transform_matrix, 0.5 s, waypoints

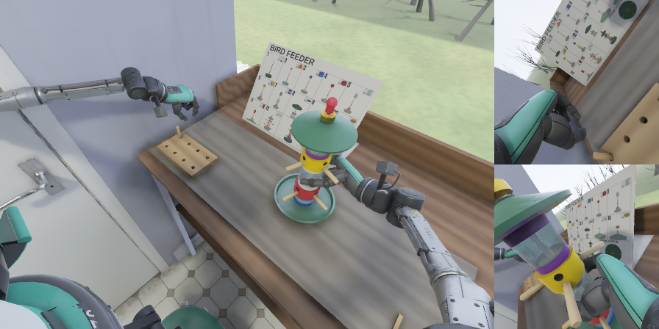R 583 -1 1075, -46 80 -39, 87 50 0, 42, tips 16 17 124, 24 72 125, 6 76 125, -10 44 56, -22 42 51. L 542 444 1057, 20 20 -96, -96 23 -15, 8, tips 15 -30 125, 16 -63 126, 6 -43 75, -10 -40 66, -21 -39 60. Base. Camera 200 -159 1538, 48 47 -74, 69 -73 -1
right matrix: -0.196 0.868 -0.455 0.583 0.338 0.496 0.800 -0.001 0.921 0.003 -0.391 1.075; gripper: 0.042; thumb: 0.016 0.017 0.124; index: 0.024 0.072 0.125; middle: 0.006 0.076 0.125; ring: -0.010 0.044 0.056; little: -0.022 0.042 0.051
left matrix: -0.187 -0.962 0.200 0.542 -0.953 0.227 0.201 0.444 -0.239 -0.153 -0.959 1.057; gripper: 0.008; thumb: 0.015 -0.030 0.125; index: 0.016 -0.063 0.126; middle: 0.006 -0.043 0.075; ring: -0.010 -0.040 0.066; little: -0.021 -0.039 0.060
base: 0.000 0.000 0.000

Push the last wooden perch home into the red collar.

right matrix: -0.187 0.869 -0.457 0.581 0.339 0.494 0.801 -0.003 0.922 -0.005 -0.387 1.074; gripper: 0.028; thumb: 0.021 0.064 0.106; index: 0.021 0.049 0.118; middle: 0.005 0.054 0.117; ring: -0.010 0.043 0.056; little: -0.021 0.041 0.051
left matrix: -0.163 -0.953 0.255 0.497 -0.900 0.250 0.357 0.465 -0.404 -0.171 -0.899 1.022; thumb: 0.016 -0.030 0.125
base: 0.000 0.000 0.001
